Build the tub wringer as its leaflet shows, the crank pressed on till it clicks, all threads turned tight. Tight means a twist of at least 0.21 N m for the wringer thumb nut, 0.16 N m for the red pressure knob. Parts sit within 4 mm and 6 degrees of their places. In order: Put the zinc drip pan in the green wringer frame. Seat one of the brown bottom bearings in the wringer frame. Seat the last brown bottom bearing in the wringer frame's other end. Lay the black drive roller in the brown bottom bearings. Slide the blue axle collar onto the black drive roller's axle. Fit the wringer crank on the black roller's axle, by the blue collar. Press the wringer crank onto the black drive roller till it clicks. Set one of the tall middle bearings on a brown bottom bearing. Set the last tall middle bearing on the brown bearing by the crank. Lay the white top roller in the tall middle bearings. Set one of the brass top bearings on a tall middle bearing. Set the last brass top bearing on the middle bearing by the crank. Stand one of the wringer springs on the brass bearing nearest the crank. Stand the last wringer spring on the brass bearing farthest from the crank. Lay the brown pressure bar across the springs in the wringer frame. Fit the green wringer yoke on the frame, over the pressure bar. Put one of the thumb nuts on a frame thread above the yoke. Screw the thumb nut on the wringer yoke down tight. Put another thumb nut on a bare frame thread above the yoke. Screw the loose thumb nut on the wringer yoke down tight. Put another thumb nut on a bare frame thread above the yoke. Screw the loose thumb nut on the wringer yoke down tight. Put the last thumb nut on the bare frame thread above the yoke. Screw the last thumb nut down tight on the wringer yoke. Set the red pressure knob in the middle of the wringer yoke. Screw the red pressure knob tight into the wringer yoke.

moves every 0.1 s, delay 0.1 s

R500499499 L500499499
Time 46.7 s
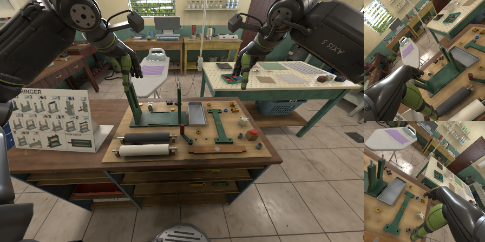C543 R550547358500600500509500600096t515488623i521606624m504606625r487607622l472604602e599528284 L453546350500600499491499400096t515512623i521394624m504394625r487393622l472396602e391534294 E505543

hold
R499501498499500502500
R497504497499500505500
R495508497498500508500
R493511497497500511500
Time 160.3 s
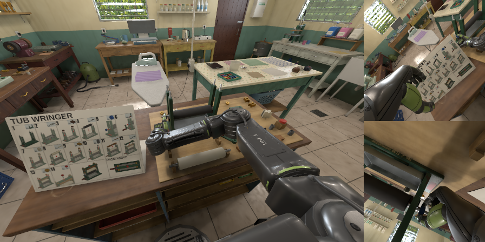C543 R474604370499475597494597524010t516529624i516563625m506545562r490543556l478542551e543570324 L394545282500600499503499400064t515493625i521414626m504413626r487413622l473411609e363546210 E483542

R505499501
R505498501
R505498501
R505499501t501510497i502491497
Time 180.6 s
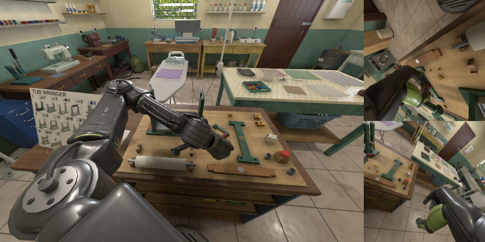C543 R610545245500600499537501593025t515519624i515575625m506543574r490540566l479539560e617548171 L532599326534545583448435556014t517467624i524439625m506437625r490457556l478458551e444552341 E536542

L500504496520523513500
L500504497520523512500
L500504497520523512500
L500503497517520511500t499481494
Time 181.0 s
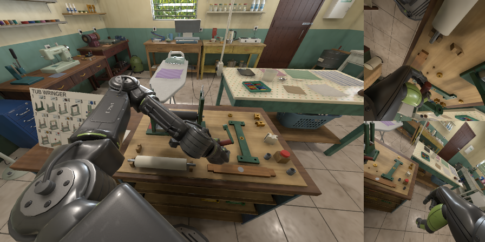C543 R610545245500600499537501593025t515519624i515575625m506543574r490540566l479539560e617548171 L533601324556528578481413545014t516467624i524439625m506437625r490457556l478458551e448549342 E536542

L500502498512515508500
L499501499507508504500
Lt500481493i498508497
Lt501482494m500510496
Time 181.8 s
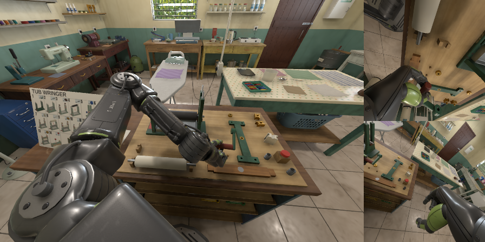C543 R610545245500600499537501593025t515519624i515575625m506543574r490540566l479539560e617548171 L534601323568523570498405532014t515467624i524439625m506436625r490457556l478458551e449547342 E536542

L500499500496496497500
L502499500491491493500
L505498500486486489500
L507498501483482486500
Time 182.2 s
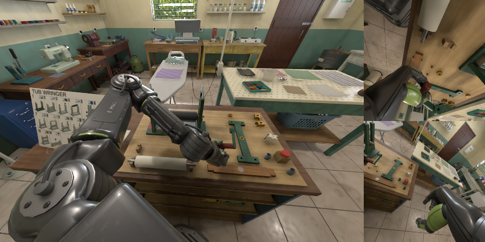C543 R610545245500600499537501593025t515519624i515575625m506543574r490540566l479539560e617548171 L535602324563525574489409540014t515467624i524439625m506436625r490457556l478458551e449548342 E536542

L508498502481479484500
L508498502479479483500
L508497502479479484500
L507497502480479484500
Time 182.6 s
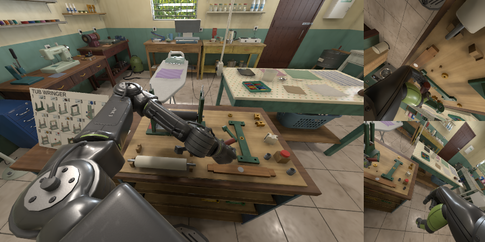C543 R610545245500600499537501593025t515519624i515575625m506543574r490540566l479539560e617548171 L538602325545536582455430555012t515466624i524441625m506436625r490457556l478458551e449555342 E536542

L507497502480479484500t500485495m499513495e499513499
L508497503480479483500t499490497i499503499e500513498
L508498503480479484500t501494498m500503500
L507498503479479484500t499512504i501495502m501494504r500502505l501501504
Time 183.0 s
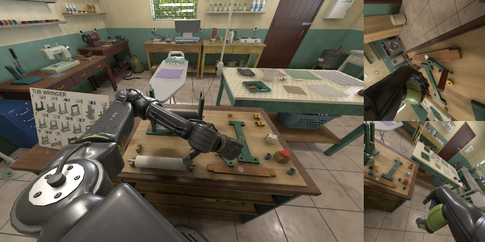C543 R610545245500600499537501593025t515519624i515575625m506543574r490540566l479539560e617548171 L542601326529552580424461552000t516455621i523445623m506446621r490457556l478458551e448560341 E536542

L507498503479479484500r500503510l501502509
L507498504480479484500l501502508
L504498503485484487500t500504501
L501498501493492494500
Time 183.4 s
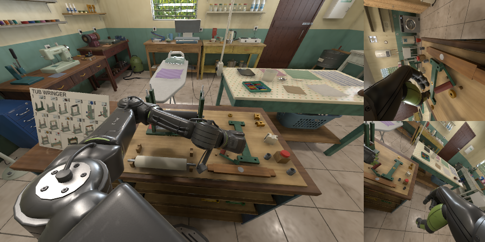C543 R610545245500600499537501593025t515519624i515575625m506543574r490540566l479539560e617548171 L545602327519569569405494532010t515466624i524440625m507440625r490460565l479461559e448568340 E536542

hold
hold
L499499500500500500500 B500498502
B502492511
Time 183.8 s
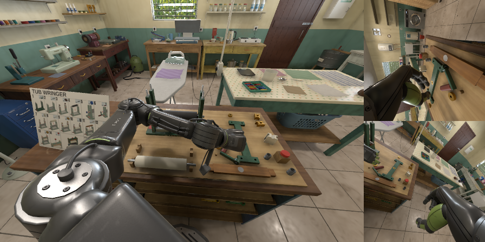C543 R610545245500600499537501593025t515519624i515575625m506543574r490540566l479539560e617548171 L545602327518571568404498528011t515466624i524440625m507440625r490460566l479461560e448570340 E536542

L499499499 B506482524
B510472539
B513463551
B516455561
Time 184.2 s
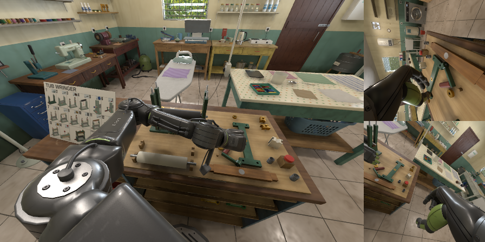C543 R610544245500600499537501593025t515519624i515575625m506543574r490540566l479539560e615548169 L546601327518571567404498528011t515466624i524440625m507440625r490460566l479461560e451570341 E536542

B518450568
B520448572
B520446574
B519448573
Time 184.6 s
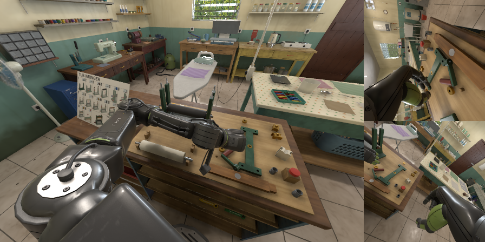C542 R610545245500600499537501593025t515519624i515575625m506543574r490540566l479539560e612548169 L545601327518571568404498528011t515466624i524440625m507440625r490460566l479461560e449570343 E536542

B518451569
B516457560
B513463550
B510472538
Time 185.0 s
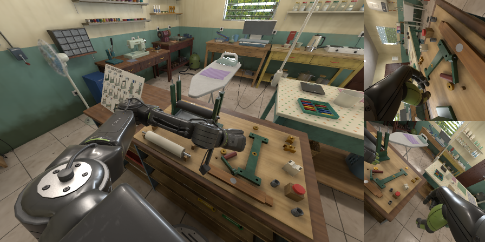C542 R609545246499600499537501593025t515519624i515575625m506543574r490540566l479539560e613548170 L545602327518571568404498528011t515466624i524440625m507440625r490460566l479461560e447570342 E536542

B506482524
B502493510
hold
hold
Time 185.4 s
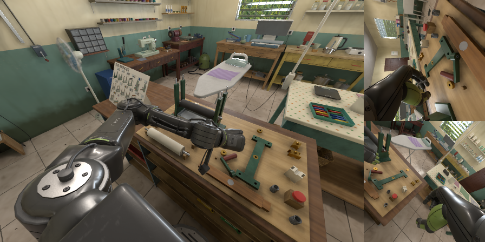C543 R609545245500600499536501593025t515519624i515575625m506543574r490540566l479539560e616548172 L544602327518571568404498528011t515466624i524440625m507440625r490460566l479461560e446570340 E536542

hold
hold
hold
hold
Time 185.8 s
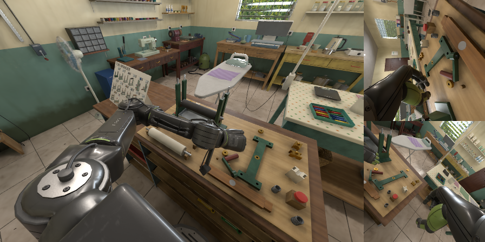C543 R610545245500600499537501593025t515519624i515575625m506543574r490540566l479539560e617548171 L545602327518571568404498528011t515466624i524440625m507440625r490460566l479461560e449570340 E536542

hold
hold
L500502500497505504500t500506500i500494500m500494500
L503505499494510508500t500513500i500488500m500487500
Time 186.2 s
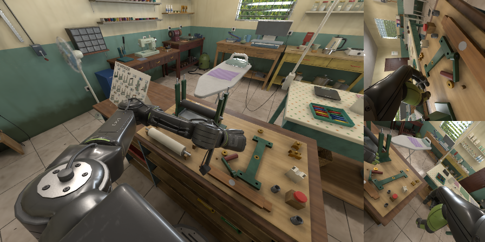C543 R610545245500600499537501593025t515519624i515575625m506543574r490540566l479539560e617548171 L545602327518572567404497529011t515466624i524440625m507440625r490460566l479461560e448570340 E536542

L506507499491515512500i500489500
L507509499488520515500t500507500
L508510499486522516500
L509510498486523517500
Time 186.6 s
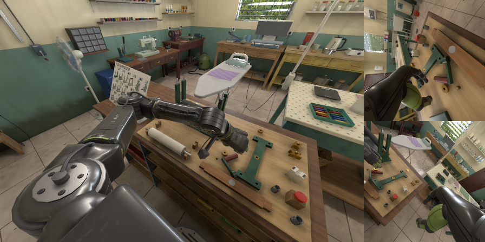C543 R610545245500600499537501593025t515519624i515575625m506543574r490540566l479539560e617548171 L548606326517584551416485553035t515478624i524428625m507428625r490460566l479461560e450564341 E536542

L510510498486523517500
L510511498486523517500
L510511498486522517500
L509511497487522516500
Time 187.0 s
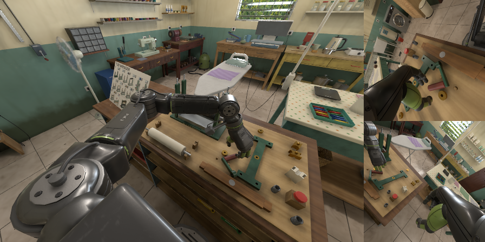C543 R610545245500600499537501593025t515519624i515575625m506543574r490540566l479539560e617548171 L553612325507596528444481580036t515479624i524428625m507427625r490460566l479461560e462562341 E536542

L507509497489518513500
L505506498492513510500
L502503499496507505500
hold
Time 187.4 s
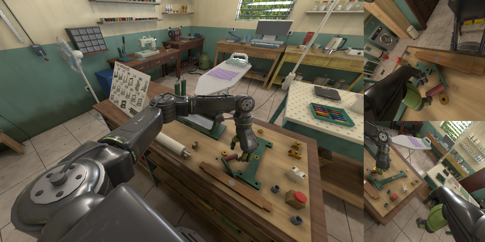C543 R610545245500600499537501593025t515519624i515575625m506543574r490540566l479539560e616548170 L555615323495599513468486594036t515479624i524428625m507427625r490460566l479461560e478564337 E536542

hold
hold
R499499500
hold
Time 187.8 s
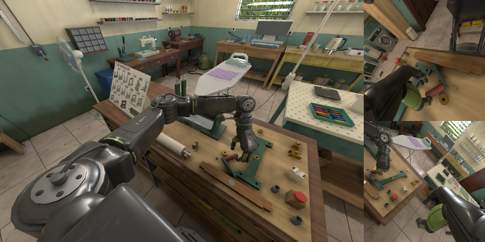C543 R610545245500600499537501593025t515519624i515575625m506543574r490540566l479539560e617548171 L555616323494599512468486594036t515479624i524428625m507427625r490460566l479461560e480564336 E536542

L498502501
L496508502
L496513503
L497515502
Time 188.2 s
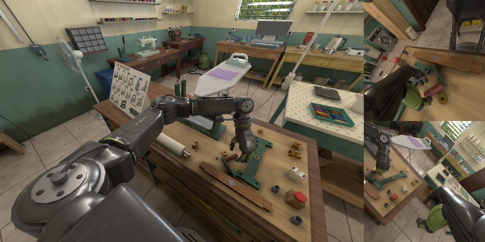C543 R610545245500600499537501593025t515519624i515575625m506543574r490540566l479539560e616548171 L555618324494599513468486594036t515479624i524428625m507427625r490460566l479461560e479565337 E536542

L497516501
L498515500
L498510500
L499504499
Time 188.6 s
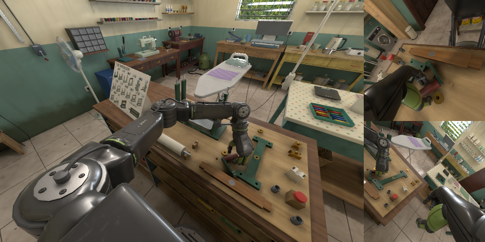C543 R610545245500600499537501593025t515519624i515575625m506543574r490540566l479539560e616548171 L554625324494599512468486594036t515479624i524428625m507427625r490460566l479461560e479569336 E536542

hold
Lt500494500i500505500m500505500
Lt500488500i500511500m500511500
Lm500511500
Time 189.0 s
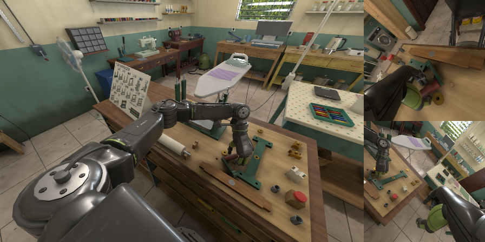C543 R610545245500600499537501593025t515519624i515575625m506543574r490540566l479539560e617548171 L555625324495599512468487594030t515476624i524431625m507430625r490460566l479461560e479569336 E536542

Lt500497500i500501500m499500500
Lt501493497i499500499m499500498r500500498l500500498
Lt502484494i499504498m499504497r500500497
Lt502481493i499507497m500507497l500500497
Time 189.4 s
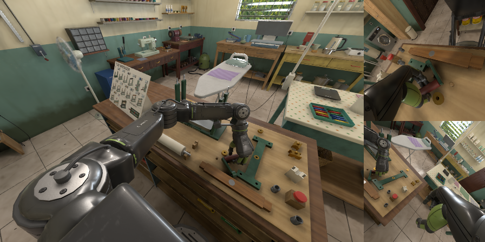C543 R610545245500600499537501593025t515519624i515575625m506543574r490540566l479539560e617548171 L555625324495599512468487594019t515469624i523436625m506435624r490460565l479461559e479570336 E536542

Lt502484494i499508497m500507497r500500497
Lt502483494i499511497m500510497r500500497l501499497
hold
Lr500500497l501499498
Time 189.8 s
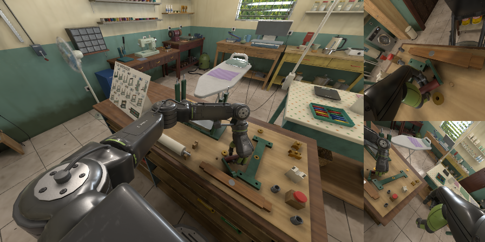C543 R610545245500600499537501593025t515519624i515575625m506543574r490540566l479539560e616548171 L555625324495599512468487594016t515467623i524436624m506436624r490460561l479460555e479570336 E536542

L498498501t502482494i498510497l500500498
L498489501r500499497l500500498
L495478502500498499500
L483474506501491496500l500499498e472486511
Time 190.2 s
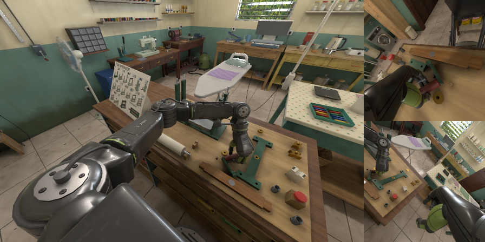C543 R610545245500600499537501593025t515519624i515575625m506543574r490540566l479539560e616548171 L554623325495599512468486594016t515468623i523437625m506436624r490459558l479460553e479569336 E536542

L467476512502484493500e447490514
L455479518502478490500r500499499e427495511
L449481520502475488500e420495504
L447483520502473488500e418494495
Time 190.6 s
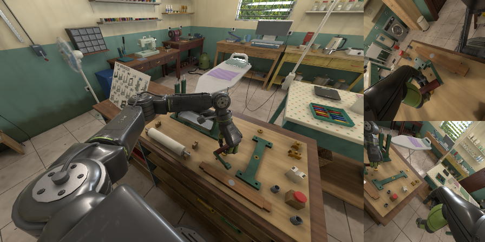C543 R610545245500600499537501593025t515519624i515575625m506543574r490540566l479539560e616548170 L540614331502599515443489582016t515468623i523437625m506436624r490459557l479459551e458565341 E536542

L448482520502473488500r499499499l500499499e421493486
L449483520502473489500e424492478
L449483519502474489500e429488471
L449483520503474489500
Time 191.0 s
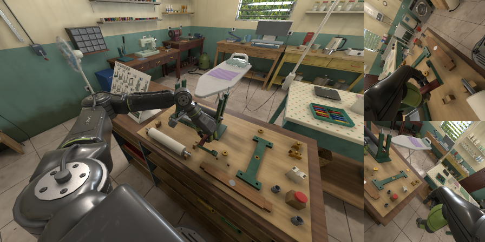C543 R610545245500600499537501593025t515519624i515575625m506543574r490540566l479539560e617548170 L519606340512597522415499552016t515468623i523437625m506436624r490458556l478458551e424562335 E536542

L449483520503473489500
L449484520501473489500
L449484520499473490500
L450483521497473492500
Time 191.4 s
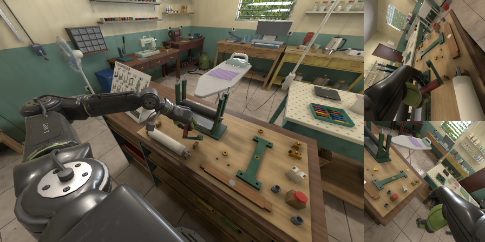C543 R610545245500600499537501593025t515519624i515575625m506543574r490540566l479539560e617548171 L498600349517593531402513514016t515468623i523437625m506436624r490458556l478458551e398555318 E536542

L451483521495473494500
L451484522492473495500
L453486525490472495500
L458492532489471495500t501483494r500499500e493498486
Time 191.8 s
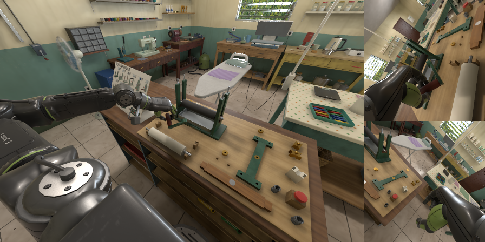C543 R610545245500600499537501593025t515519624i515575625m506543574r490540566l479539560e617548171 L476593359514595529406522473016t515468623i523437625m506436624r490458556l478458551e385548301 E536542

L466501539488470496500
L478512546488470496500
L488521550488470496500
L494525551489472496500
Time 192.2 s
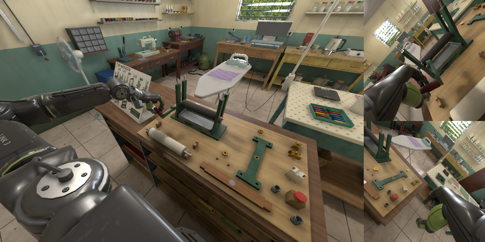C543 R610545245500600499537501593025t515519624i515575625m506543574r490540566l479539560e617548170 L463596376510598517430519431016t515468623i523437625m506436624r490457556l478458551e384549300 E536542

L497526550490473496500
L499523545492477497500
L501516539494482497500
L505506530497489499500
